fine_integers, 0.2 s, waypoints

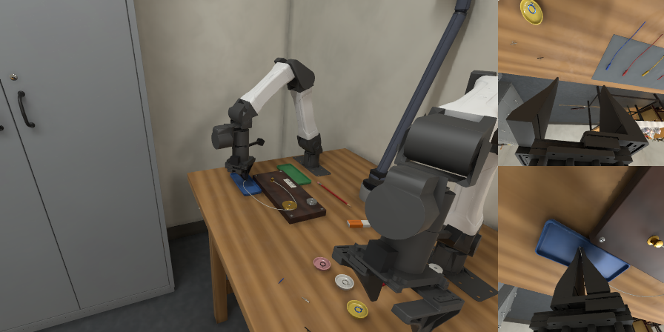R 361 -261 17, 2 3 -100, -69 72 1, 3. L 391 433 145, 27 10 -96, -5 99 9, 75. Camera 692 621 510, -33 -84 -43, -93 36 1
36086,-26073,1729,-11644,28892,319,284,39110,43325,14464,-467,28585,1385,7500

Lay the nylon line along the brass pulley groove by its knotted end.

36390,-25962,1667,-11575,28777,280,0,39121,43309,14469,-489,28585,1381,7500
